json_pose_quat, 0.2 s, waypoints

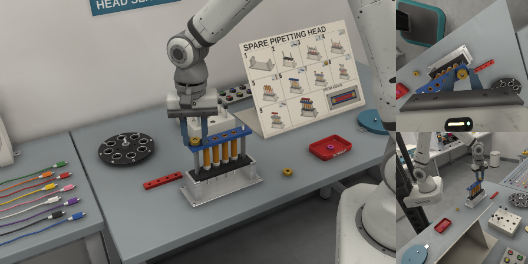R 506 -99 171, 0 0 -100, 95 30 0, 33. Base. Camera 234 622 665, 29 -80 -52, -95 -31 -6
{"arm": {"position": [0.506, -0.099, 0.171], "rotation": [0.001, -0.590, -0.807, 0.000], "gripper": 0.033}, "base": [0.000, 0.000, 0.000]}

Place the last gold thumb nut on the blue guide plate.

{"arm": {"position": [0.507, -0.099, 0.171], "rotation": [0.001, -0.591, -0.807, 0.000]}}
